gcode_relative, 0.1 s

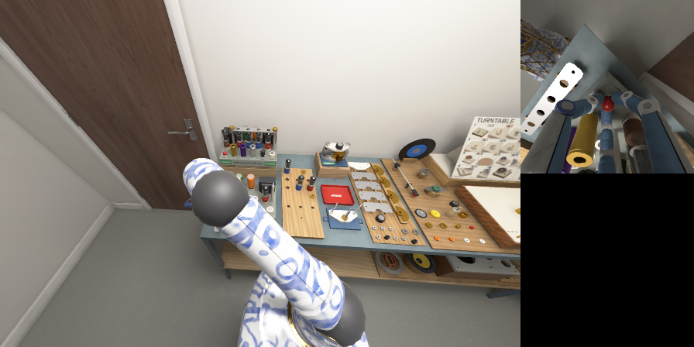R 414 381 934, 0 0 -100, 97 23 0, 15, tips 0 -14 147, 15 8 148, -14 7 148. Base. Head 3 48. Camera 18 155 1613, 67 4 -74, 5 -100 0

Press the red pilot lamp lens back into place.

G91 G1 X0.1 Y0.6 Z-0.4 A0.0 B0.0 C0.0 S0.1
M100 (thumb) 0.0 3.1 -1.5
M100 (index) -4.3 -2.9 -2.7
M100 (middle) 5.3 -3.3 -3.0
